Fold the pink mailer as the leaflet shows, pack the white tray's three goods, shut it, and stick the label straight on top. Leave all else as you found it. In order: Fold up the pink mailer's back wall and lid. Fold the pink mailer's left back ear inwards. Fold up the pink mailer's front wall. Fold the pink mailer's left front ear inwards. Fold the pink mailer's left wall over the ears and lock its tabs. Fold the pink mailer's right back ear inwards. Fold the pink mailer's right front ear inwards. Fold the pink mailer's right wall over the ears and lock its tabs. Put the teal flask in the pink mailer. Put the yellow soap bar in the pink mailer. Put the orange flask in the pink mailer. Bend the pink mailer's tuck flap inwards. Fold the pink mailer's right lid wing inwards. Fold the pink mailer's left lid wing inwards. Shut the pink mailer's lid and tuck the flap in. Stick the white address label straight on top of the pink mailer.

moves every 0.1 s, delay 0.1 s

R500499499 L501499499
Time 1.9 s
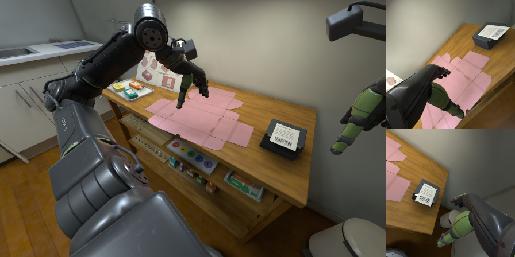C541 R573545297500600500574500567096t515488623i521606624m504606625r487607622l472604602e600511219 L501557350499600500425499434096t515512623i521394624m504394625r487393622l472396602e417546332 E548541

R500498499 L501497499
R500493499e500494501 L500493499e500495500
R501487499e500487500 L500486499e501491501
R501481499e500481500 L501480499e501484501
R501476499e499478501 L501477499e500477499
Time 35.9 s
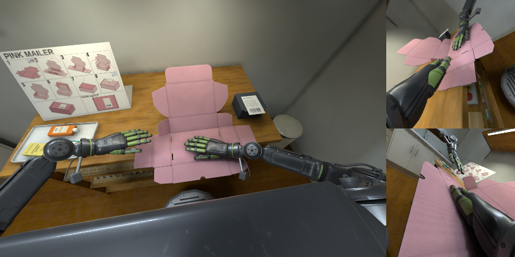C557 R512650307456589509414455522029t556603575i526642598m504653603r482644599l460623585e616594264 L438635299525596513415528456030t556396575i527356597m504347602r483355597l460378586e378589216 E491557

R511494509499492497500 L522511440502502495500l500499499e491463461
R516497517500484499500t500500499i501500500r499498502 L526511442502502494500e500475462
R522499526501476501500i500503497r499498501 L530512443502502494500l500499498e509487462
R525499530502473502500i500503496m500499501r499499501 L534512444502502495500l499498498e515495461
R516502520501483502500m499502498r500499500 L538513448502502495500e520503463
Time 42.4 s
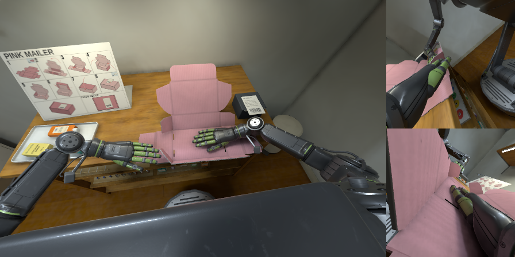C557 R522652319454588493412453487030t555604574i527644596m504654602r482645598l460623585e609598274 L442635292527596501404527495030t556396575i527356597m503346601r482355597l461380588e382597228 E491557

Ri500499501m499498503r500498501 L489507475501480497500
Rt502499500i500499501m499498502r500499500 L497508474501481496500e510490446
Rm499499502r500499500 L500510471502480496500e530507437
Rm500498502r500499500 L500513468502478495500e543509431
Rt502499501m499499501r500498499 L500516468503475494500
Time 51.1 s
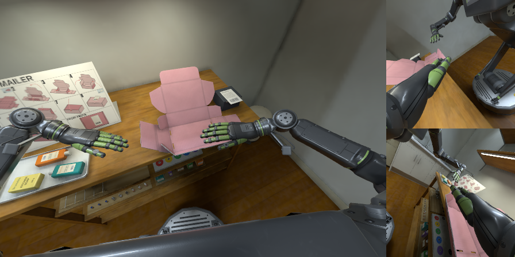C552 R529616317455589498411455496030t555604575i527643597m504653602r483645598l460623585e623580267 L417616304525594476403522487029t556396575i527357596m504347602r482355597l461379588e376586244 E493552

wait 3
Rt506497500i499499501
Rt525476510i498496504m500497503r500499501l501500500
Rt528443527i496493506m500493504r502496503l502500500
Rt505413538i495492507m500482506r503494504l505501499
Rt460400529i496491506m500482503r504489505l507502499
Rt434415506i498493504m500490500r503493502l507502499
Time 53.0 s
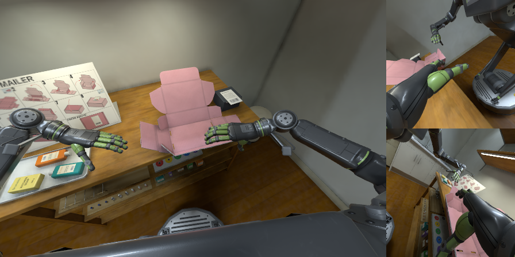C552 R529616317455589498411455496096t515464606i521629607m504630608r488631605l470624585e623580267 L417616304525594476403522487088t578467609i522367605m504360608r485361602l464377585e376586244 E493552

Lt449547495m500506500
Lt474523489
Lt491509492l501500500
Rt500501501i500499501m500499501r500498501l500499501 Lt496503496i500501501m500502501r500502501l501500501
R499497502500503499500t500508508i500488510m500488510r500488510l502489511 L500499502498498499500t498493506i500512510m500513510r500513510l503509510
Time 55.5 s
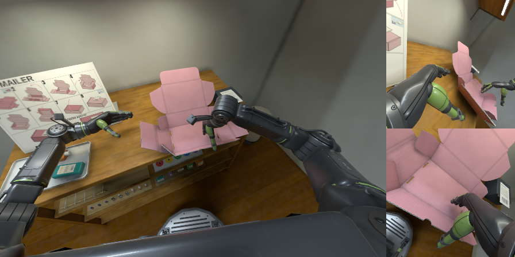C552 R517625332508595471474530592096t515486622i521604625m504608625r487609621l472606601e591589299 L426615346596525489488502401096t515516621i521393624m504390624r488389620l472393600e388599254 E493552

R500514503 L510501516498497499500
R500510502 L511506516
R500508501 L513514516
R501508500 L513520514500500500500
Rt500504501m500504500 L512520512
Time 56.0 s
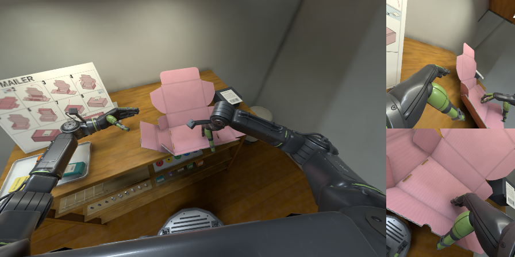C552 R516631334508596472474529592096t515483621i521603625m504605625r487609621l472606601e591592299 L432618356597522493493499400096t515516621i521393624m504390624r488389620l472393600e394601262 E493552

Rt501505502m501506500 L508514508
Rt501506502m501507500
Rt501507502m501508500 L501501500
R501507498t500508503m500509500
Rt500508502m500510499
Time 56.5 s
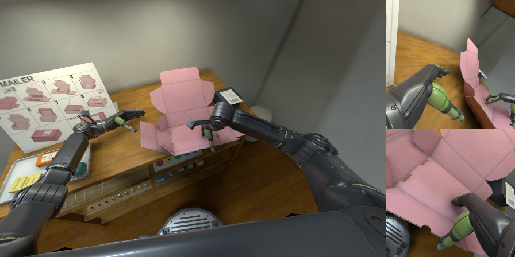C552 R516632335507596473474528592096t515483621i521603625m504603624r487609621l472606601e591592299 L435624360597522493493499400096t515516621i521393624m504390624r488389620l472393600e399602267 E493552

Rm500511499
Rt500508502m501511499
Rt500506502m501512499 Le508506501
R501507500 L501499501e514511502
Rm501512499 Le516511503
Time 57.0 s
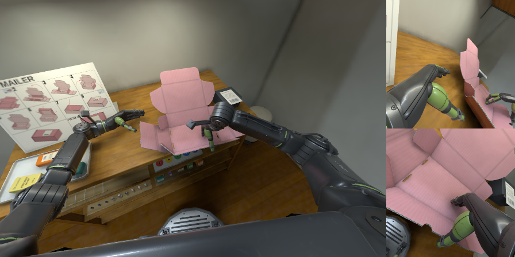C552 R516632335507596473474528592096t515486622i521603625m504605624r487609621l472606601e591592299 L435624360597522493493499400096t515516621i521393624m504390624r488389620l472393600e401605267 E493552

Rm501513499 Le515510503
Rm501514499 Le516509504
Le516508505
Rm501515498 L501499501500501500500e514505505
Rm501515497
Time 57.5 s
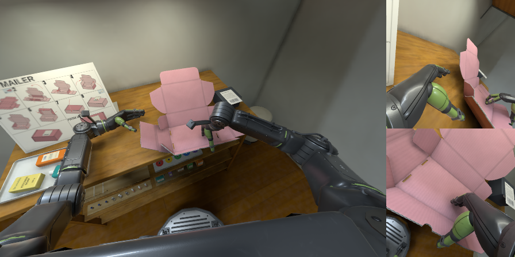C552 R516631335507596474474527593096t515487622i521604625m504606625r487609621l472606601e590592299 L435624360597522493493498400096t515516621i521393624m504390624r488389620l472393600e410609269 E493552

hold
Rt501505502m501516497 L500500501
Rm501516496
hold
Rm500514496
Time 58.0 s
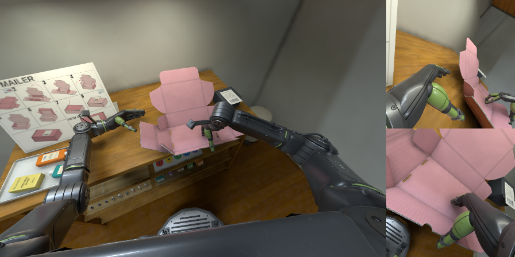C552 R516631335507596474474527593096t515487623i521604625m505609625r487609621l472606601e591592299 L435624360597522492493498400096t515516621i521393624m504390624r488389620l472393600e410609270 E493552

Rt501504501m500512497
L502500501500500499500
Rm500511498 L504501502498499498500
Rt501502500 L508501504497499497500
Rt501501500m499510499 L515500506496500495500
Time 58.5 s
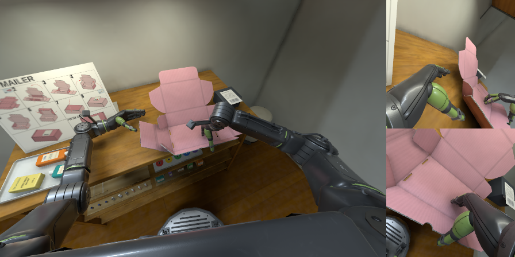C552 R516631335507596474474527593096t515489623i521604625m505610624r487609621l472606601e591592299 L436624360598521493493498400096t515516621i521393624m504390624r488389620l472393600e411609270 E493552

Rt501500500 L521499507495500493500
Rt501499500m499510499 L525499507493500492500
Rt500499500 L527500507493499492500
Rm499510499 L527499508493499492500
Rm499510498 L526499507494499493500
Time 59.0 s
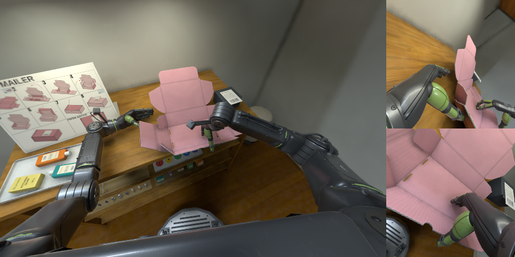C552 R516631335507596474474527593096t516488623i521604625m504609624r487609621l472606601e591592299 L447624363599508492493488401096t515516621i521393624m504390624r488389620l472393600e417611272 E493552

Rt500501500 L525499507494499494500
Rt501502500m499509498 L524500506494499495500t500497502i500502501m500501500r500504502l500503503
L523499506495500496500t500493502i500504501m500502500
L519498505497500497500t500487504i500507502m500504501
Rt500502501m499509499 L515498504498499498500t500484504i500507502m500505501
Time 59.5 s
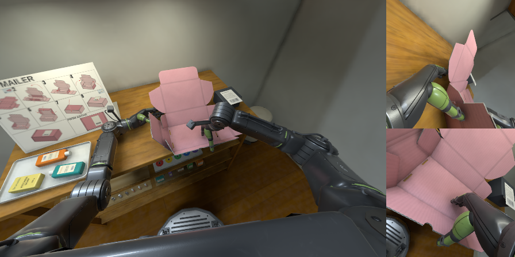C552 R516631335507596474474527593096t516489623i521604625m504609624r487609621l472606601e591592299 L460623367600495493492478403096t515513622i521397625m504391624r488393621l472395602e425613274 E493552

R501507498496502499500t500503501i500503499m499508500r500499500l501498502 L512499501498499500500t500501500i500496499m500502501
R499507498496506499500m499507500 L508498497498500501500m500500501
R497507499496511499500t500504501i500502499l500500501 L506498492498500502500t500508498
R495506500495515499500 L506497488497499503500t501505498e492509483
R494506500495518499500t502506502m499506500r500499501 L507496485496499503500e490509481
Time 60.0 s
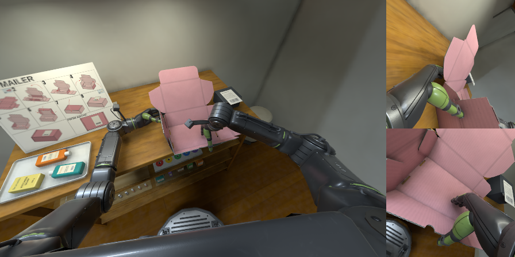C552 R514631335504596473484527595096t514490623i521605624m505609625r488608621l472604602e587593299 L465622365600496494493474404096t514513623i521394624m504394625r488393621l472396602e424615269 E493552

R493506500496519499500t504506502i500502499m498505500 L507496485496499503500e492508482
R493507501496519499500t505505502 L506496485497499504500t501499501
R494507502496519499500t506506502m498503501 L505496485497499504500t501498501
R494507503497519500500t508506502m498502501 L506496486496500504500t501498501
R494507503497519500500t507507502m497501501 L505495486495500504500t500498501
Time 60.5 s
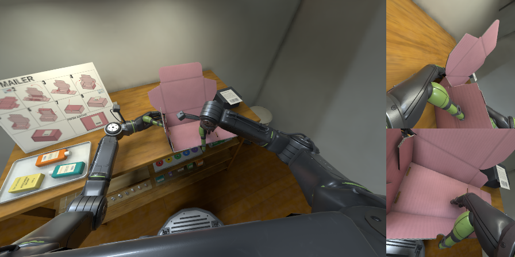C552 R510631336495596471511530595096t512486622i521602625m505610625r488607622l472604603e581595302 L468620358600502495496468405096t515514622i521393624m504394625r488393621l472396602e421618262 E493552

R495507502496518500500t504502500m498501500e485504503 L505495486495499504500
R496507501496516500500e488500504 L505496488497499504500i500502500
R496507499497512500500t510500501e492499503 L504497491497498504500t501499500i500502501
Rt511500501 L504498496497496505500
Rt513501501 L506501498497492506500i500499500r499503501
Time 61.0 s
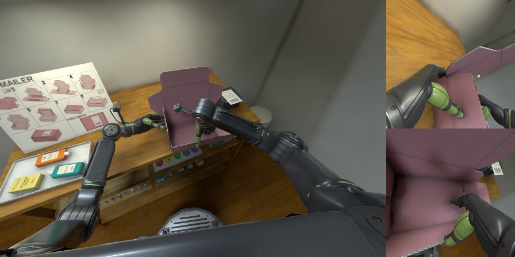C552 R507631338487595472536531588096t509491622i521602625m504606625r488607622l472604603e575596303 L469618352600509497501461408096t515512623i521395624m504393625r488391621l472396602e417619256 E493552

Rt514502501 L508502499498488507500r499504501
Rt514502501m498503500 L509503498499486508500
Rt514501501 L511504497500484508500r498504502
Rt514501500l500501500 L512506497501484508500r498504502
Rt512501500 L511508496502485509500t500499500r498505502
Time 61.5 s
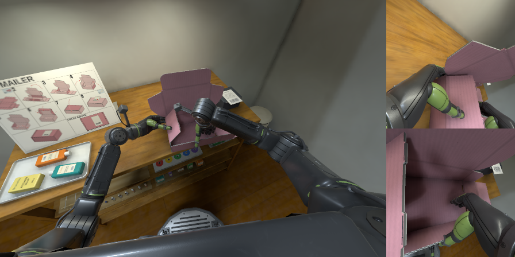C552 R507631338486595472537531587096t517490623i521602625m503607625r488607622l472604603e575596303 L473620352595523521529462412096t516513622i521394624m504394625r489391621l472396602e420623248 E493552

Rm499503500 L510510495503487509500r498506502
Rt506500500 L509510496503490508500t498498501
R499503497497501500500t505498500i501508497m500506499r500503498l500503498 L507509496502494506500t498497501i499503501r497507502e512505490
R501495498t503498500e502490506 L505508497t498496501e503502495
R502486499498501500500t502499500m500506499e505481511 Lt497495501i499505502r496507501
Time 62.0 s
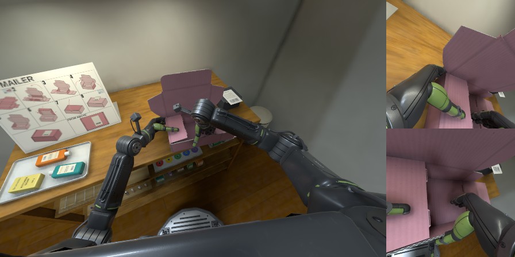C552 R507631338487595472538531587096t521489623i521603625m503608625r488607621l472605602e574596303 L475622352586532539548472417096t517513623i522391623m504394625r489391621l472396602e427627244 E493552

R503477501t501498499m501502499e505477513 Li499505502
R502475502500501500500t499498499i500504498m501498500e503476513 Lt498493502i499507502m500505500r499502500l501506503
R499480503501501499500m501497500e500478512 Lt498491503m500506500r501501500
R492485506502502499500t495498499e494477513 Lt498494502m500504500r501500500
R483489512502503499500t495498499i500503498e485475515 Lt498496501i500501500
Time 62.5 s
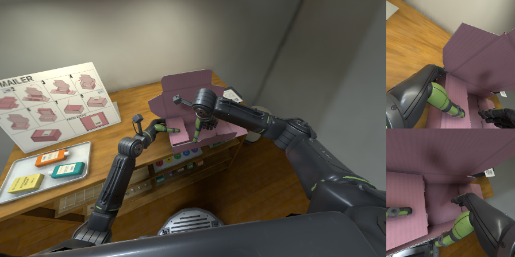C552 R508622338487595472539531587096t521486622i521606624m504611624r487610620l472607600e577584309 L476623351586533539549472417096t517510624i521398625m504398625r487395622l472401605e427627243 E493552

R479494516503503499500t496499499e480476515 Lt498498500
R480501514503501499500e480483511 Lt498499500i500499500m500499500
R484507510503500499500t499500500 Lt498496501i500502501m500502500l500503501
R489510508503500499500
R493510505i500504498 Lt497496501
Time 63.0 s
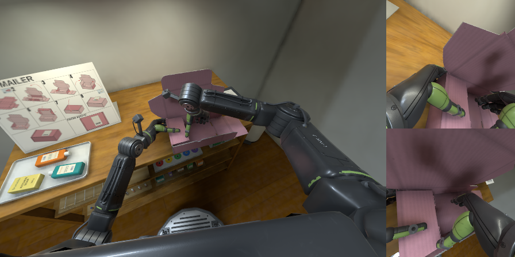C552 R498621346489597477542525587096t515485621i521605624m504610624r488610620l472607600e567576315 L476623351586533539549471417096t518510624i521397625m504400625r487395622l473404606e428627242 E493552

hold
hold
Ri500504498
hold
L497499498501502499500t498499500i499501500m500499500r500499500l500501501
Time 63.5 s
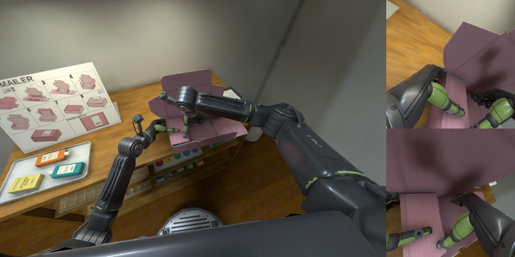C552 R497623347489597478542525587096t515485621i521605624m504610624r488610620l472607600e566576315 L476624351586533539549472417094t517509624i522398625m504401625r487395622l473405606e428627242 E493552

L489495497501506496500t498502499i499498499m500496500r500498499l500497499
L478491495502509494500t498506498i500494498m500492499r500496499l499490495
L465488493504510496500t499507497i500493497m500491498r500496499l500492496
Ri500505498 L458489491505510499500r500497499l500493496
L455489492506511501500t500502499l500496497
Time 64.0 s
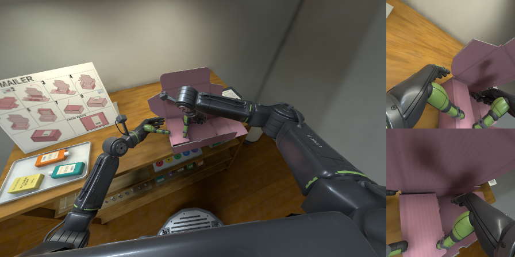C552 R497623347489597478542525587096t515484621i521605624m504610624r488610620l472607600e566576315 L465620348592527528535473410096t515514622i521393623m504392624r487391621l472396602e414622242 E493552

L464490494508511502500t500490503i500509503m500511502r500512501l500507504
L482493496511511504500i500510503l500510505
Rt502500501i500502499 L498495495514511506500t500491502i500509502r500511501l500510505
L504495494518511509500i500512500m500512500r500513500l500509504
L506496492521510511500t500489500i500512500m500512500r500512500l500508502
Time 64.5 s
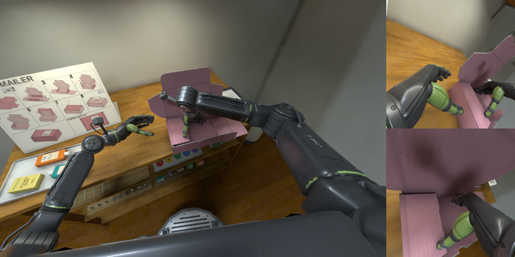C552 R497623347489597478542525587096t515484622i521606624m504610624r488610620l472607600e566576315 L454617344594531513515498401084t515504624i521405625m504404626r487406622l472407608e399614240 E493552

Rt501501500 L507496489524509513500t500488500i500512500m500512500r500512500l500510501
L508496488527509515500t500489500i500511500m500511500r500505500l500505500
Rt501501500 L508496488529509516500t500490500i500505500m500505500r500505500l500504500
L508497488529510516500t500496500i500504500m500504500
L508497489529510516500t500496500r500503500
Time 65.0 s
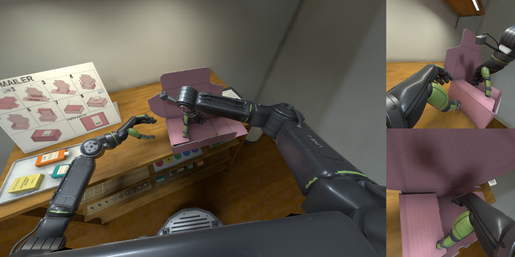C552 R497623347489597478542525587096t515484621i521606624m504610624r488610620l472607600e566576315 L457616339586548518492547412054t515488625i521419625m504419625r487419621l472418609e404618237 E493552

Rt501502500 L508497492528510515500t500499500
L508498494526511514500t500492499i500505499m500503499
L508498497524513514500t500498500i500501500m500501500
L509499500522515515500i500499500
L513499504520517517500m500499500
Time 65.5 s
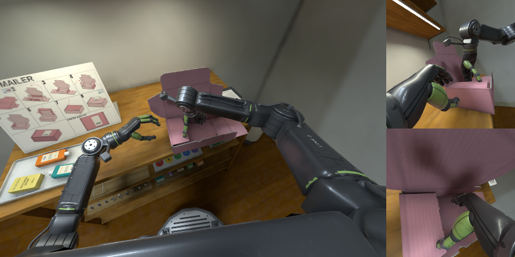C552 R497623347489597478542525587096t516485621i521606624m504610624r488610620l472607600e566576315 L460616337577558525463573443047t515484624i521423625m504422625r487420621l472418609e409620240 E493552

L517500506517518519500
L519502507513516519500t500501500i500499500
L519503506507512518500
L519505505501508517500
Rt500500501 L517507504497505516500
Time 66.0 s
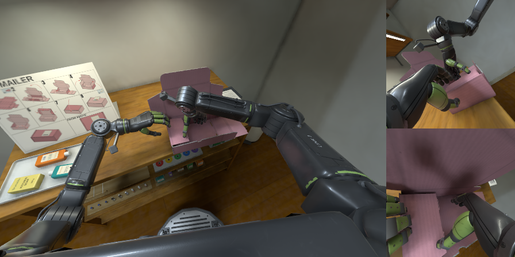C552 R497623347489597478542525587096t516485621i521606624m504610624r488610620l472607600e566576315 L469618340562576521428565475050t515486624i521421625m504421625r487420621l472418609e408615255 E493552

L513507502495503514500
L509503500496501511500
R503495499t500495497i501511495m500504497r500505497l500505497 L506501499497500510500
R508485501t500494496 L505502498497499512500
R516477503501499500500t499510502i500486502m500488502r500489502l500491506 L505503497496500514500
